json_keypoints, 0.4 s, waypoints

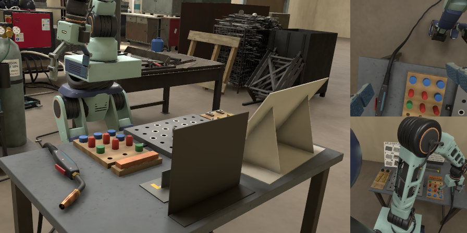R 294 -286 221, -7 -11 -99, -38 92 -7, 138. Base. Camera 1393 -827 488, -69 65 -31, 67 74 7
{"arm": {"points": [302.4, -272.8, 340.3, 323.9, -358.5, 227.0, 263.9, -212.8, 215.6]}, "base": [0.0, 0.0, 0.000]}

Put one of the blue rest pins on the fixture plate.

{"arm": {"points": [394.6, -191.5, 254.4, 446.5, -252.2, 135.0, 339.8, -135.7, 133.9]}, "base": [0.0, 0.3, 0.000]}
